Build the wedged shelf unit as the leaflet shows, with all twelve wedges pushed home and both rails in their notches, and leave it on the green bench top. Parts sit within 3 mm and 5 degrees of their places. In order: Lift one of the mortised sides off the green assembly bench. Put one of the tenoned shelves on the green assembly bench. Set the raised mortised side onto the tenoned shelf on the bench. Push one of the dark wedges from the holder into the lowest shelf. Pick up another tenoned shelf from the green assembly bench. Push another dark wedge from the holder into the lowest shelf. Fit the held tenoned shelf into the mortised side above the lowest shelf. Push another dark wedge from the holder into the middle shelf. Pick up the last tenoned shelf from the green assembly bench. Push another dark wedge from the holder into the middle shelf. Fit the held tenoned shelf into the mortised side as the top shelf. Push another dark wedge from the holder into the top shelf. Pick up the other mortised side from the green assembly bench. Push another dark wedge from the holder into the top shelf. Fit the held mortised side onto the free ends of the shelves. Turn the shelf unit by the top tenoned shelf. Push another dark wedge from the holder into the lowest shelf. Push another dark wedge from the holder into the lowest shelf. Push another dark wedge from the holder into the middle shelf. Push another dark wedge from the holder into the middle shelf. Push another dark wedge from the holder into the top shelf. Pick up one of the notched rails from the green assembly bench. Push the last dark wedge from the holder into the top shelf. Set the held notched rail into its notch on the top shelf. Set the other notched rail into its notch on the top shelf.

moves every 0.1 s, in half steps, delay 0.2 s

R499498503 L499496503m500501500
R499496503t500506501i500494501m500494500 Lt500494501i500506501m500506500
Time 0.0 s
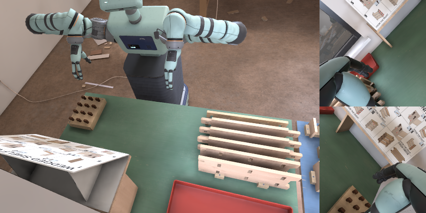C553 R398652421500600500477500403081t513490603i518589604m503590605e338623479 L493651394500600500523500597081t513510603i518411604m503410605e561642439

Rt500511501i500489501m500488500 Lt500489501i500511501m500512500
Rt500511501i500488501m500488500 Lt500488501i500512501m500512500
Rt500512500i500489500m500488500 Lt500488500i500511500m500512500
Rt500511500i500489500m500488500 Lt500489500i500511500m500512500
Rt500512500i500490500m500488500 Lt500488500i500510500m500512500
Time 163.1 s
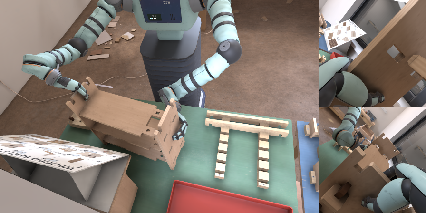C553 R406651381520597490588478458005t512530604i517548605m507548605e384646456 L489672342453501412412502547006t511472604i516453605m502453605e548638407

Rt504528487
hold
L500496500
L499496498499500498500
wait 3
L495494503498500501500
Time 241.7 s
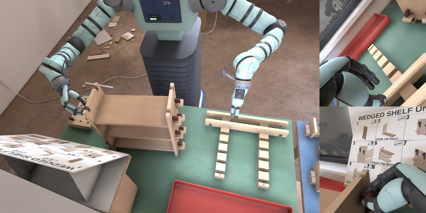C553 R413646363576562480482491402004t512531604i517547605m503548604e377649463 L554692376500600500527500596020t513477605i518444605m504445605e609657455

R500498500i499487494
Rt503519492
hold
R499498503
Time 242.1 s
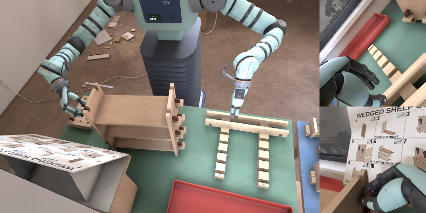C553 R413647362576562480482491402003t514532604i517548605m503548604e378649463 L554692376500600500527499596020t513477605i518444605m504445605e609657455

R499508503
R499520503
R500526500
R500524500
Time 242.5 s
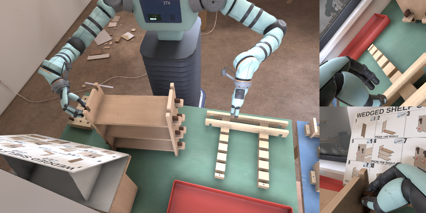C553 R413649362576562480482491402003t513532604i516548605m503548604e378651463 L554692376500600500527500596020t513477605i518444605m504445605e609657455

R500522500
R500520500t502514495i500490496m500497499
Rt500505499i500497499m500499500
Rt499500500i500501500m500501501
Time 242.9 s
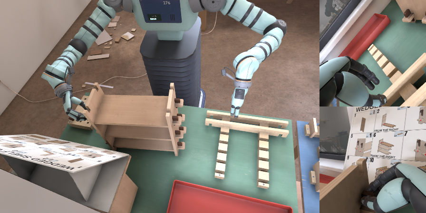C553 R413653362576561479482490402003t514531604i516548605m503547603e379653463 L554692377500600500527500596020t513477605i518444605m504445605e609657455

Rt500499500i500501500m499501501
Rt500499499i500502500m499503501
Rt500499499i500503500m499504501
Rt500495499i500507500m499508502
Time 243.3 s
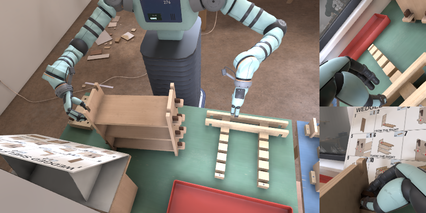C553 R413653362576561479481490402006t513529604i516549605m504547603e380653463 L554692377500600500527500596020t513477605i518444605m504445605e609658454

Rt500494500i501508501m499510503
Ri501509501m499511504
Rt499498501m499512505
R497512499i502507501m498512505
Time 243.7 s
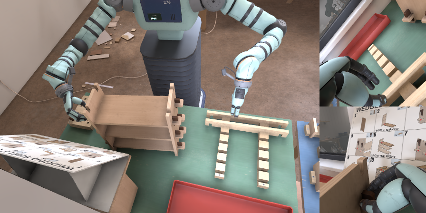C553 R414653362576561479481490402014t513524604i516552604m504550602e380653463 L554692377500600500527500596020t513477605i518444605m504445605e609658454

R497510499m498513505
R499508498i502504501m498514505
R499506498i502502501m498514505
R499502498m497513505
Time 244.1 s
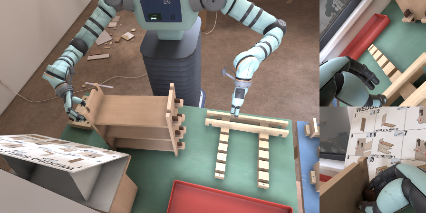C553 R413653362576561479481490402020t512523605i518558605m504553603e379653463 L554692377500600500527500596020t513477605i518444605m504445605e609658454

R497500499i501499501m497513505
R496498500i500498500
Ri499497500m501494498
Rm502489497
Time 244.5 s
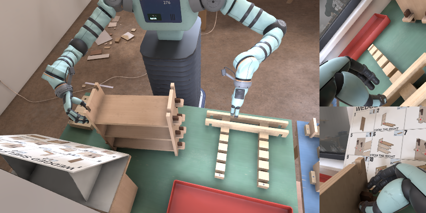C553 R413654361576562480481491402027t512523605i519559606m502566609e379653463 L554693376500600501527499596020t513477605i518444605m504445605e609658454

R501494506i499498499
hold
R497496504m500498499 L502500499
R483482506 L517510489
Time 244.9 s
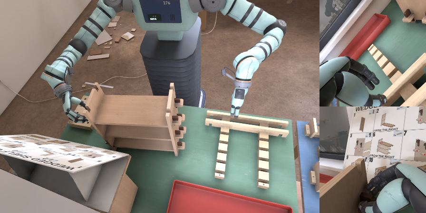C553 R413653362576562480482491402021t512523605i518556605m503557606e379652463 L554692377500600500527500596020t513477605i518444605m504445605e609657455

R464472514 L533520477
R444492531503502501500 L546530467499500503500
R425520547504502500500 L552540465
R415542557506504499500 L536542475
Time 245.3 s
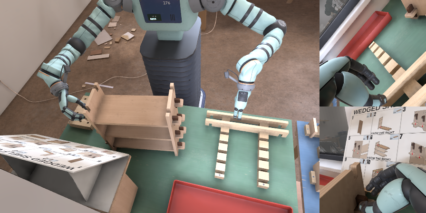C553 R407650364576562480481491402020t512523605i518556605m503556605e375651466 L559696373500600501528499596020t513477605i518444605m504445605e609659455

R409556564506504499500 L519542488
R411564568507504501500 L507542496
R415570568 L503542501t500496500i500502500m500503500
R422574567504504500500 L499534503t500494500i500504500m500505500
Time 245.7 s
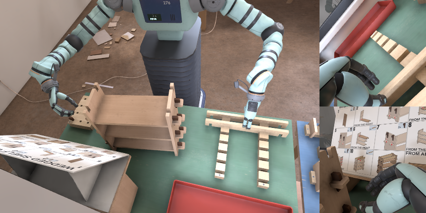C553 R388660376575563480478496402020t512523605i518556605m503556605e369655479 L566706368499600501528500596020t513477605i518444605m504445605e606663456

R426578567506504499500 L499524503t500494500m500505500
R432582566507504501500 Lt500495500i500504500m500505500
R436586564 L501502502t500495500i500504500m500501500
R441584561503502501500 Lt500500499i500504500
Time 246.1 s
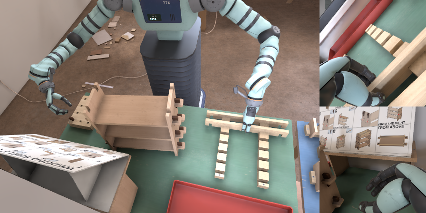C553 R371677390575563480475499403020t512523605i518556605m503556605e367661491 L566713368499600500528500596011t513472605i518448605m504449606e605666457

R448578553501504502500 Lt500495498i500502499m500503499
R463556537 Lt501488496i500506498m500506498
R478534523 Lt502481493i499509496m500507497
R488516513 Lt502480492i499511496m500507497
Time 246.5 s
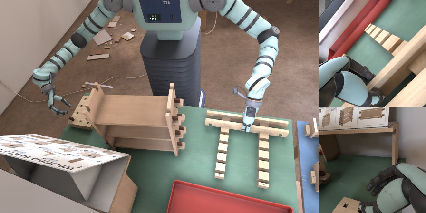C553 R358696402574564479473500404020t512523605i518556605m503556605e369666497 L566713368499600500528500596009t513471605i518450605m504450606e605666456

R495504507
R499500503500500500500
Lt502482493m501508497
hold
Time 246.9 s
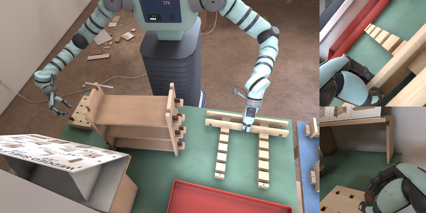C553 R356699404574564479473500404020t512523605i518556605m503556605e369666496 L566713368499600500528500596007t513469604i517450605m503450606e605666456

hold
R501496502
hold
R503496501 L503498501
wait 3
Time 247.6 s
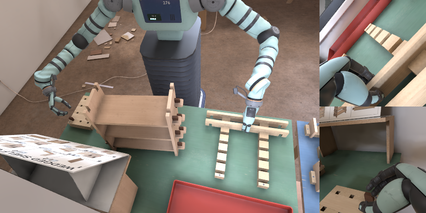C553 R356699404574564479473500404020t512523605i518556605m503556605e369666496 L566713368499600500528500596007t513469604i517450605m504450606e605666456

R504504482
R505512466
R505520466 L501498502
R503526476t500503500i500498500m500497500
R504528489t500505500i500496500m500495500
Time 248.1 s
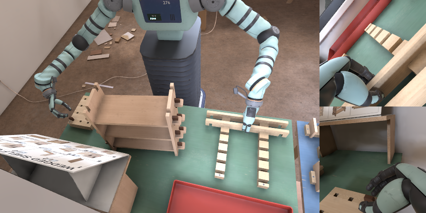C553 R356702399574564479473500404020t512523605i518556605m503556605e371666489 L566713368499600500528500596007t513469604i517450605m504450606e605666457

R502524499t500505500m500495500
R501514502t500505500i500496500m500495500
R501502502t500505500i500496500m500496500
Rt500503500i500496500
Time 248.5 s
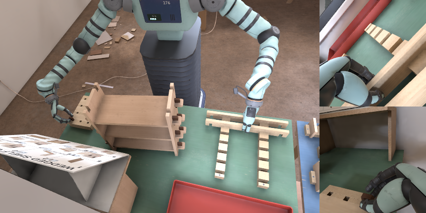C553 R357708397574564479473500404011t513528605i518552605m503551605e373667485 L566713368499600500528500596007t513469604i517450605m504450606e605666457

Rt501505498i500498499m500498499
Rt502515494i499493497m501495498
Rt503522490i499488495m501493496
R501492502i499488495m501492496 L501494502
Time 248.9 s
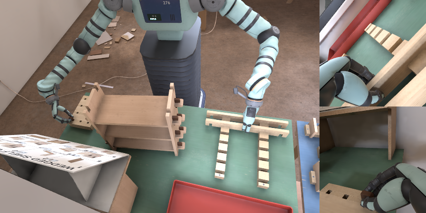C553 R357708397574564479473500404006t513530604i518549605m503549605e373667485 L566713368499600500528500596007t513469604i517450605m504450606e605666457

R501474502t502522490i499487495 L501478502
R501454502t502523489i499487494m500492496 L501456502e506486495
R503438501496500502500t502522489 L501440502
R509426500494498501500t502521490i500488494 L501434502
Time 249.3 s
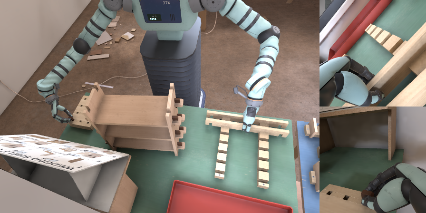C553 R357705397574564479473500404003t513532604i517548605m504548605e372666487 L567710368499600500527500596007t513469604i517450605m504450606e606664456

R525406496489496501500 L501442502
R542392490484494504500 L501454502
R561390483484494504500 L501472502
R575394480486494503500 L501486502
